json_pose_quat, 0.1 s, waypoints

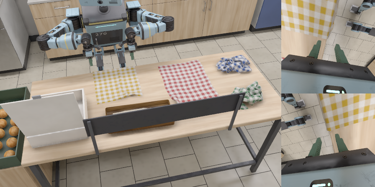R 395 -162 95, 4 1 -100, 100 -1 4, 43. L 395 160 94, 4 0 -100, -100 0 -4, 43. Base. Camera 2067 -54 1386, -69 11 -71, 19 98 -3
{"right": {"position": [0.395, -0.162, 0.095], "rotation": [0.011, 0.709, 0.705, 0.018], "gripper": 0.043}, "left": {"position": [0.395, 0.160, 0.094], "rotation": [0.015, -0.706, 0.708, -0.015], "gripper": 0.043}, "base": [0.000, 0.000, 0.000]}

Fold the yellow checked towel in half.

{"right": {"position": [0.455, -0.162, 0.108], "rotation": [-0.001, 0.709, 0.705, 0.003]}, "left": {"position": [0.453, 0.162, 0.107], "rotation": [-0.002, -0.705, 0.709, 0.001]}}
